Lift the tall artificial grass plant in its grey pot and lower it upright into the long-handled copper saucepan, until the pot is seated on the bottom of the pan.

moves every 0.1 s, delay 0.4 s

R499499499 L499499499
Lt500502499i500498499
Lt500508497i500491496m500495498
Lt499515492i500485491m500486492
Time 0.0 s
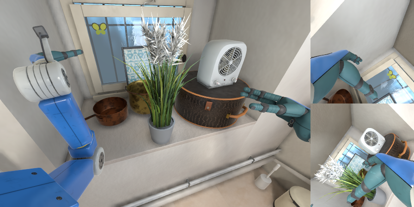C534 R565544324411490545543513589096t515488623i521606624m504606625e622604225 L423524362510496599599489490096t515512623i521394624m504394625e440607315

Lt500519487i500479485m500484489
Lt500516487i500484488m500485488
Lt502509491i500490491
Lt500504496m500492494
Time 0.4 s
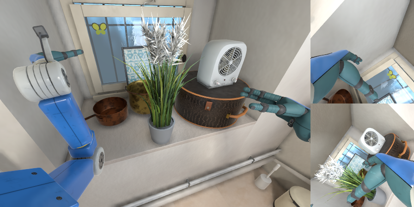C534 R565544324411490545543513589096t515488623i521606624m504606625e622604225 L423524362510496599599489490096t515515622i521393624m504393625e440607315

Lt499502498
Lt499501499i500499499
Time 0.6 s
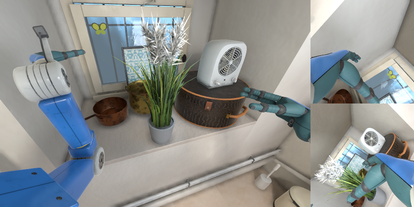C534 R565544324411490545543513589096t515488623i521606624m504606625e622604226 L423524362510496599599489490096t515527615i521381616m504382618e440607315

Rt500499499i500502499
Rt500492497i500509496m500505498
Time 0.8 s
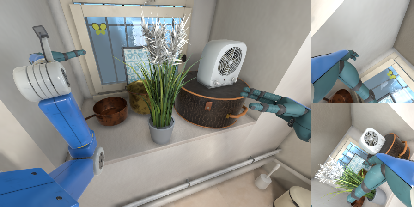C534 R565544324411490545543513589096t515488623i521606624m504606625e622604226 L423524362510496599599489490096t516535608i521372609m504374612e440607315

Rt499485492i500516491m500513492
Rt500480487i500521485m500518487
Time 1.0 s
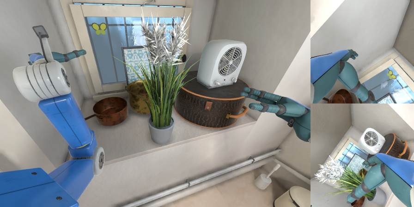C534 R565544324411490545543513589096t515488623i521606624m504606625e622604226 L423524362510496599599489490096t515536607i521371608m504370609e440607315

Rt499484487i500514488m500517486
Rt500490491i500510490m500512491
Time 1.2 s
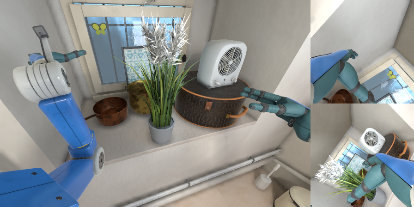C534 R565544324411490545543513589096t515488623i521606624m504606625e622604226 L423524362510496599599489490096t515536607i521371607m504370609e440607315

Rt500496495i500506494m500506495
hold
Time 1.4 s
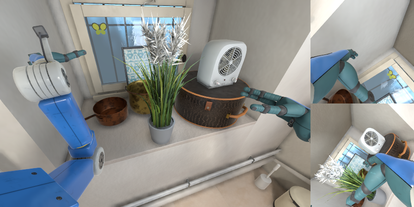C534 R565544324411490545543513589096t515480620i521612622m504612623e622604226 L423524362510496599599489490096t515536606i521371607m504370609e440607315

Rt501501500i500499501m500499501
R497501501500500499500t500502502i500499501m500500501 L502500501499502501500
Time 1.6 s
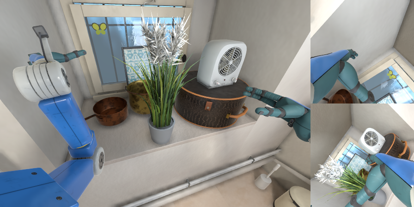C534 R565544324411490545543513589096t515468611i521624613m504624613e622604226 L423524362510496599599489490096t515536606i521371607m504370609e440607315

R493505505499500497500t500507505i500495503m500497501 L505502504498504502500
R488510511498500494500t500503503i500496503m500496503 L510504509496507503500
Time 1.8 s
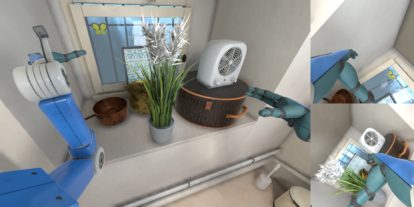C534 R565544324411490545543513589096t515464607i521628608m504629609e622604226 L423524362510496599599489490096t515536606i521371607m504370609e440607315

R484514515498500492500t500505503i500495503m500497502 L514507513495510505500
R480518520497500491500t500513508i500490506m500494503 L518510515493512506500
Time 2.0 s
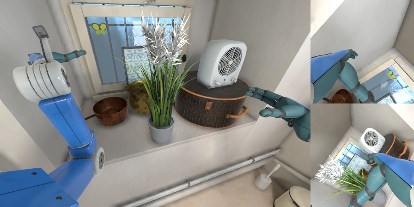C534 R565544324411490545543513589096t515464607i521629608m504630609e622604226 L423524362510496599599489490096t515536606i521371607m504370609e440607315

R477521523496500490500t500500501i500500501m500499500 L522512516492514507500
R476522525496500488500t500506504i500496503m500497502 L526514516491515508500
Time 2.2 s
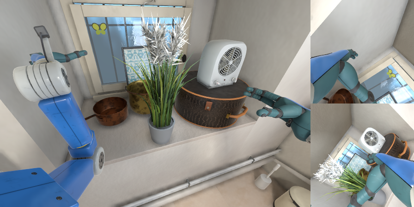C534 R564545325411492545544513589096t515467609i521627609m504629609e622604227 L424524362512497599599490487096t515536606i521371607m504370609e440607315

R476522526496500487500t500493496i500505497m500502500 L528517515491516508500e499505496
R477522526496500488500 L530519513491516508500
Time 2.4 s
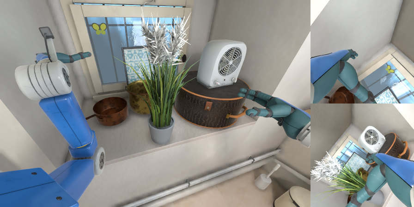C534 R562548328411497545544512589096t515469611i521624611m504626611e622603230 L427525365519501598598493481096t515536606i521371607m504370609e440607315

R477523526496500488500 L532520511491516508500
R478523526496500488500 L533522510492516508500
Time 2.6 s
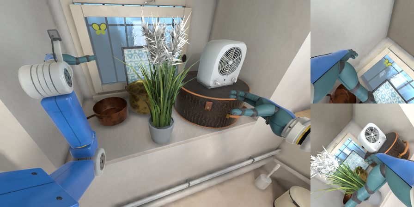C534 R557553332411504545545511589096t515475615i521620614m504623612e621603234 L432528368527507596596496473096t515536606i521371607m504370609e441608315

R478523528496500488500 L535524508491517508500
R480522528496500488500 L537526506491516508500
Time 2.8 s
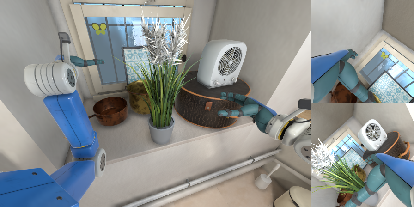C534 R553558338411513544545510589096t515474615i521620614m504623613e621601240 L438532371537515592593499463096t515536606i521371607m504370609e441608314

R480522528496500488500 L539528504491516508500
R481522528497500488500 L540530503491516508500e503509492
